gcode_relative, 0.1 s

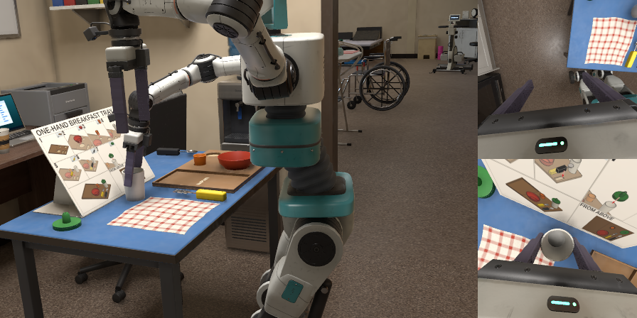R 552 -91 828, 21 1 -98, 4 -100 0, 72. L 348 366 1109, 0 0 -100, 0 -100 0, 128. Base. Camera -89 1482 1331, 17 -95 -26, -98 -17 -4

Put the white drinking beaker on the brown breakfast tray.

T1 G91 G1 X0.0 Y0.0 Z0.0 A0.0 B0.0 C0.0 S60.5
